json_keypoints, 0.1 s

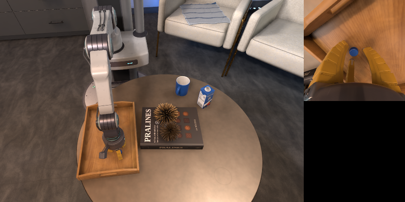R 585 12 456, 0 0 -100, -24 -97 0, 45. Camera 998 127 1258, -66 7 -75, 12 99 -1
{"arm": {"points": [585.5, 11.7, 576.2, 593.2, 43.0, 456.2, 577.8, -19.8, 456.3]}}

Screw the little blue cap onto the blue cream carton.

{"arm": {"points": [585.7, 12.1, 572.8, 593.3, 42.8, 452.8, 578.1, -18.9, 452.9]}}
